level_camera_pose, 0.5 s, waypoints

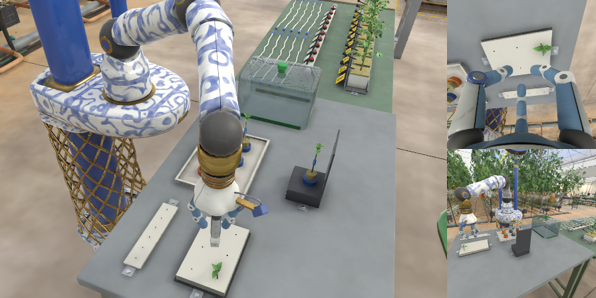R -3 607 460, -3 100 1, -86 -2 -51, 36, tips 0 -26 147, 23 13 147, -22 13 147. Base. Camera 719, 2 65 76, 100 -3 0
R499652365497600501414498449036t500500500i500500500m500500500 B500500500

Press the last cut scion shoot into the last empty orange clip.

R501658350499600500413499451036
